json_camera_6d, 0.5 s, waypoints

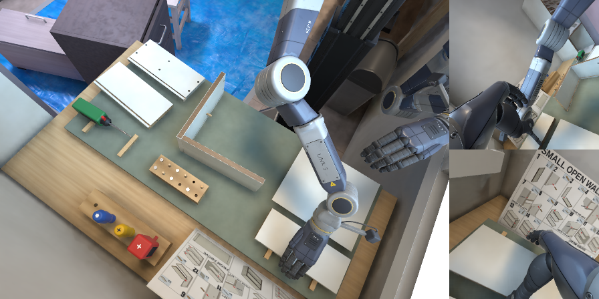R 225 298 736, 2 45 89, -56 74 -36, 96, tips 15 -22 118, 21 116 119, 4 117 120, -12 117 116, -28 111 97. L 341 10 594, -53 50 68, 76 -7 65, 33, tips 15 -23 124, 21 -71 125, 4 -71 125, -13 -71 122, -27 -74 109. Base. Camera 840, 7 -35 -93
{"right": {"position": [0.225, 0.298, 0.736], "rotation": [0.826, 0.495, -0.268, -0.563, 0.743, -0.363], "gripper": 0.096, "thumb": [0.015, -0.022, 0.118], "index": [0.021, 0.116, 0.119], "middle": [0.004, 0.117, 0.120], "ring": [-0.012, 0.117, 0.116], "little": [-0.028, 0.111, 0.097]}, "left": {"position": [0.341, 0.010, 0.594], "rotation": [-0.371, -0.862, 0.345, 0.760, -0.069, 0.646], "gripper": 0.033, "thumb": [0.015, -0.023, 0.124], "index": [0.021, -0.071, 0.125], "middle": [0.004, -0.071, 0.125], "ring": [-0.013, -0.071, 0.122], "little": [-0.027, -0.074, 0.109]}, "base": [0.000, 0.000, 0.000]}

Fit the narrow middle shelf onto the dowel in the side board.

{"right": {"position": [0.229, 0.294, 0.735], "rotation": [0.829, 0.494, -0.261, -0.559, 0.730, -0.394], "gripper": 0.096, "thumb": [0.015, -0.017, 0.119], "index": [0.021, 0.111, 0.120], "middle": [0.004, 0.115, 0.120], "ring": [-0.012, 0.114, 0.117], "little": [-0.029, 0.112, 0.097]}, "left": {"position": [0.341, 0.011, 0.594], "rotation": [-0.371, -0.862, 0.345, 0.760, -0.069, 0.646], "gripper": 0.034, "thumb": [0.015, -0.022, 0.124], "index": [0.021, -0.071, 0.125], "middle": [0.004, -0.071, 0.125], "ring": [-0.013, -0.071, 0.122], "little": [-0.027, -0.074, 0.109]}, "base": [0.000, 0.000, 0.000]}
